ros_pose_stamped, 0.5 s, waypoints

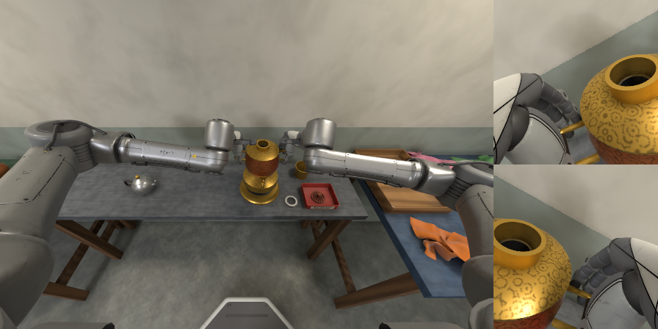R 639 -145 214, 7 17 -98, 100 0 7, 41, tips 14 21 134, 25 82 136, 6 76 135, -11 73 131. L 637 23 215, 8 -17 -98, -100 0 -8, 42, tips 14 -22 134, 25 -83 135, 6 -78 136, -11 -75 131. Base. Head 0 46. Camera 139 -1 683, 69 0 -72, 0 -100 0
right_pose: {position: {x: 0.6391, y: -0.1453, z: 0.2138}, orientation: {x: -0.702, y: -0.706, z: -0.085, w: 0.036}}
right_gripper: {position: 0.0412}
right_thumb: {thumb_x: 0.0138, thumb_y: 0.0212, thumb_z: 0.1338}
right_index: {index_x: 0.0251, index_y: 0.0817, index_z: 0.1355}
right_middle: {middle_x: 0.0061, middle_y: 0.0756, middle_z: 0.1354}
right_ring: {ring_x: -0.0114, ring_y: 0.0730, ring_z: 0.1313}
left_pose: {position: {x: 0.6372, y: 0.0229, z: 0.2148}, orientation: {x: 0.703, y: -0.705, z: 0.086, w: 0.033}}
left_gripper: {position: 0.0424}
left_thumb: {thumb_x: 0.0139, thumb_y: -0.0221, thumb_z: 0.1338}
left_index: {index_x: 0.0254, index_y: -0.0834, index_z: 0.1354}
left_middle: {middle_x: 0.0063, middle_y: -0.0780, middle_z: 0.1355}
left_ring: {ring_x: -0.0114, ring_y: -0.0748, ring_z: 0.1312}
base: {forward: 0.0000, left: 0.0000, turn_left: 0.000}
head: {pan: 0.000, tilt: 0.800}

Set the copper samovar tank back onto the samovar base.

right_pose: {position: {x: 0.6383, y: -0.1454, z: 0.1925}, orientation: {x: -0.701, y: -0.707, z: -0.085, w: 0.036}}
right_gripper: {position: 0.0262}
right_thumb: {thumb_x: 0.0103, thumb_y: 0.0402, thumb_z: 0.1298}
right_index: {index_x: 0.0236, index_y: 0.0689, index_z: 0.1334}
right_middle: {middle_x: 0.0061, middle_y: 0.0703, middle_z: 0.1334}
right_ring: {ring_x: -0.0114, ring_y: 0.0735, ring_z: 0.1313}
left_pose: {position: {x: 0.6366, y: 0.0229, z: 0.1929}, orientation: {x: 0.702, y: -0.706, z: 0.086, w: 0.033}}
left_gripper: {position: 0.0275}
left_thumb: {thumb_x: 0.0119, thumb_y: -0.0411, thumb_z: 0.1298}
left_index: {index_x: 0.0237, index_y: -0.0707, index_z: 0.1335}
left_middle: {middle_x: 0.0063, middle_y: -0.0723, middle_z: 0.1343}
left_ring: {ring_x: -0.0114, ring_y: -0.0746, ring_z: 0.1312}
base: {forward: 0.0001, left: 0.0000, turn_left: 0.000}
